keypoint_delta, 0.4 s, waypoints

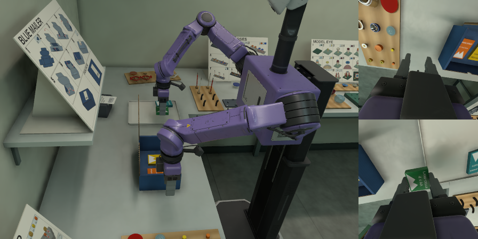R -27 729 1201, 0 100 2, -10 -2 100, 53. L 21 703 678, 0 100 0, -14 0 99, 41. Base. Camera 1661, 4 54 84, 100 -8 0

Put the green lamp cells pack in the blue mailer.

R498493332501499504499501487 L500500500501500500501500500 B500500500
